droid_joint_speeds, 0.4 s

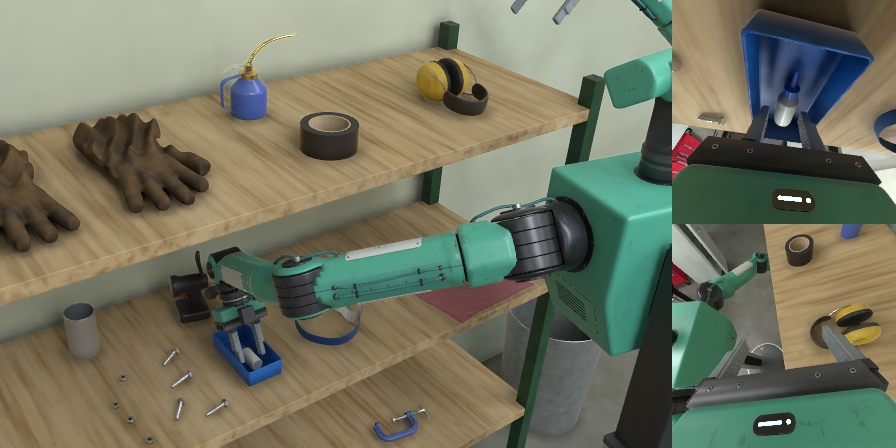R joints 117 30 -69 77 -39 90 -30, 523 -49 1626, -18 71 -68, 98 18 -7, 110. L joints 54 62 -75 59 -92 93 8, 490 618 913, -44 -10 -89, 22 -98 0, 43. Torso joints 809. Camera -849 1052 2085, 78 -37 -51, -41 -91 4

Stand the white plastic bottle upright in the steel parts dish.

[0.00, 0.00, 0.00, 0.00, 0.00, 0.00, 0.00, 0.00, -0.02, -0.04, -0.01, -0.06, 0.00, -0.03, -0.03, 0.61, 0.000]
